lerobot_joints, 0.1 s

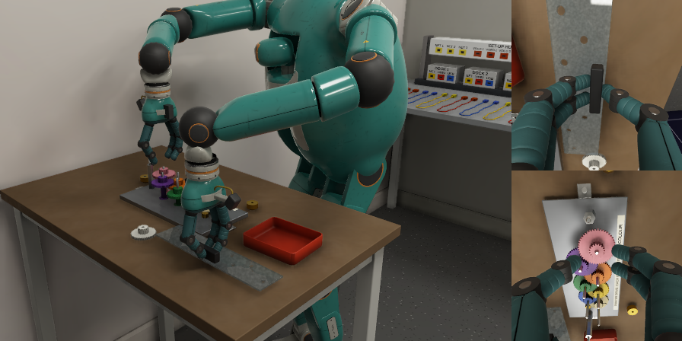R joints 95 18 -81 70 88 -81 -133, 480 64 107, -1 0 -100, -91 -41 1, 35, tips 0 -27 146, 12 25 146, -12 25 146. L joints 56 69 -55 79 -99 77 45, 490 423 37, -1 0 -100, 91 41 -1, 7, tips 0 12 145, 12 -13 146, -12 -13 146. Torso joints 473. Base. Camera 741 1223 506, -38 -86 -35, -92 40 0
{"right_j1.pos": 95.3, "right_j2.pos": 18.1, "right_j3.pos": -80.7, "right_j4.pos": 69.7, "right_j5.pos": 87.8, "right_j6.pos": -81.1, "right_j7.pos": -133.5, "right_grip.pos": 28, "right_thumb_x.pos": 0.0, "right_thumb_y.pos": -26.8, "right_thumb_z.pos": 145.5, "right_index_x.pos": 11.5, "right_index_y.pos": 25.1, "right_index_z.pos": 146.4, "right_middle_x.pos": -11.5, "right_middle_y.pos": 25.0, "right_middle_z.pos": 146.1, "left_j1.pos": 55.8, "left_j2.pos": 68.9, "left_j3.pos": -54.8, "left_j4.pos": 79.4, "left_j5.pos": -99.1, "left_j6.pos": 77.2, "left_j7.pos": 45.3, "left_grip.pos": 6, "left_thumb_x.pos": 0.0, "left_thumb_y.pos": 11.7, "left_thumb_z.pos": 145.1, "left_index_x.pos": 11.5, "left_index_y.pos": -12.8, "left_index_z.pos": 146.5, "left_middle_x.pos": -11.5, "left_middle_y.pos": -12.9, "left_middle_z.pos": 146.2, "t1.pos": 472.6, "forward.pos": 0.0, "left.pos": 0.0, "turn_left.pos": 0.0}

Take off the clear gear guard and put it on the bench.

{"right_j1.pos": 94.5, "right_j2.pos": 17.7, "right_j3.pos": -81.1, "right_j4.pos": 69.1, "right_j5.pos": 87.2, "right_j6.pos": -80.5, "right_j7.pos": -133.8, "right_grip.pos": 28, "right_thumb_x.pos": 0.0, "right_thumb_y.pos": -27.1, "right_thumb_z.pos": 145.5, "right_index_x.pos": 11.5, "right_index_y.pos": 26.0, "right_index_z.pos": 146.3, "right_middle_x.pos": -11.5, "right_middle_y.pos": 25.0, "right_middle_z.pos": 146.1, "left_j1.pos": 55.6, "left_j2.pos": 68.5, "left_j3.pos": -55.0, "left_j4.pos": 78.9, "left_j5.pos": -99.3, "left_j6.pos": 76.9, "left_j7.pos": 45.1, "left_grip.pos": 0, "left_thumb_x.pos": 0.0, "left_thumb_y.pos": -8.8, "left_thumb_z.pos": 134.6, "left_index_x.pos": 11.5, "left_index_y.pos": 4.0, "left_index_z.pos": 139.5, "left_middle_x.pos": -11.5, "left_middle_y.pos": 1.8, "left_middle_z.pos": 139.6, "t1.pos": 472.6, "forward.pos": 0.0, "left.pos": 0.0, "turn_left.pos": 0.0}
